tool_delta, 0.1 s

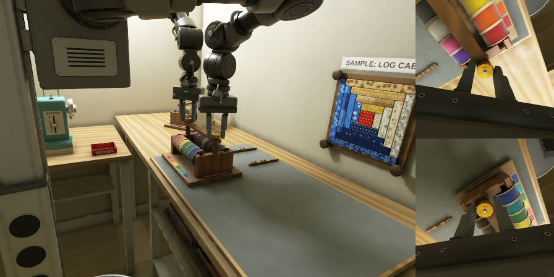R 35 235 773, 0 100 0, -99 0 -16, 33. L -65 234 968, 0 100 0, -95 0 31, 32. Base. Camera 1206, 1 31 95, 100 -4 0

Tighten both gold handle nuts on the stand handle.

R500500500500500501509 L500500500500500501510
